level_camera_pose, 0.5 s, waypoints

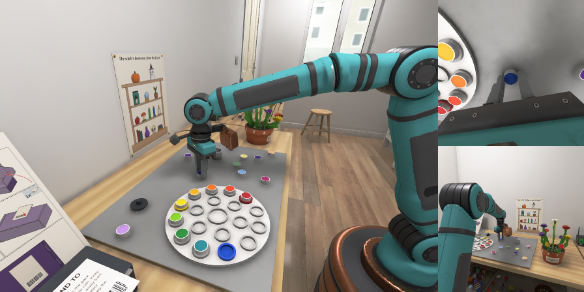R -54 381 610, 0 100 0, -57 0 82, 28. Camera 417, 1 42 91, 100 -2 0
R487595402500600500443500582028

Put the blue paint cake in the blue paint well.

R491586384500600500443500582018
